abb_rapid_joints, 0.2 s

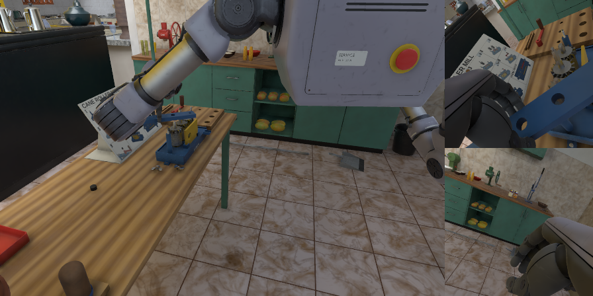R joints -8 17 135 0 -72 40, 457 -329 320, 37 14 -92, 87 -41 29, 14, tips 15 32 124, 22 61 125, 5 61 125, -11 40 66, -27 38 60. L joints -10 50 111 23 -65 46, 452 513 235, 2 1 -100, -91 -42 -2, 38, tips 16 -20 125, 23 -73 125, 5 -73 126, -13 -73 122, -32 -68 109. Torso joints 562. Base. Camera -555 244 645, 88 1 -48, 1 -100 1
T_ROB_R: MoveAbsJ [-8.4,17.4,135.1,0.2,-71.8,40.2], vmax, fine, tool0;
T_ROB_R: g_MoveTo 13.6;
T_ROB_R: Set_thumb [15.1,32.3,124.0];
T_ROB_R: Set_index [21.7,61.3,124.9];
T_ROB_R: Set_middle [5.0,60.6,125.4];
T_ROB_R: Set_ring [-11.3,40.3,65.9];
T_ROB_R: Set_little [-27.1,37.8,59.5];
T_ROB_L: MoveAbsJ [-10.2,50.5,110.5,23.1,-64.8,45.7], vmax, fine, tool0;
T_ROB_L: g_MoveTo 38.2;
T_ROB_L: Set_thumb [15.5,-20.1,124.5];
T_ROB_L: Set_index [22.8,-73.2,125.3];
T_ROB_L: Set_middle [5.0,-73.3,125.9];
T_ROB_L: Set_ring [-13.1,-73.2,121.8];
T_ROB_L: Set_little [-32.5,-68.1,109.3];
Set_torso [562.1];
Set_base [0.0,0.0,0.0];

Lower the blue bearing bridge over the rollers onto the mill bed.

T_ROB_R: MoveAbsJ [-8.2,17.0,134.9,0.2,-71.8,40.0], vmax, fine, tool0;
T_ROB_R: Set_thumb [15.1,32.4,124.0];
T_ROB_R: Set_index [22.1,61.3,124.9];
T_ROB_R: Set_ring [-11.4,40.3,66.0];
T_ROB_R: Set_little [-27.4,37.7,58.9];
T_ROB_L: MoveAbsJ [2.5,38.0,109.0,13.3,-79.8,44.7], vmax, fine, tool0;
T_ROB_L: g_MoveTo 23.4;
T_ROB_L: Set_thumb [18.5,-54.0,113.3];
T_ROB_L: Set_index [21.9,-55.8,120.9];
T_ROB_L: Set_middle [5.0,-62.0,122.9];
T_ROB_L: Set_ring [-13.2,-68.3,120.8];
T_ROB_L: Set_little [-32.7,-68.0,109.3];
Set_base [0.1,0.0,0.0];
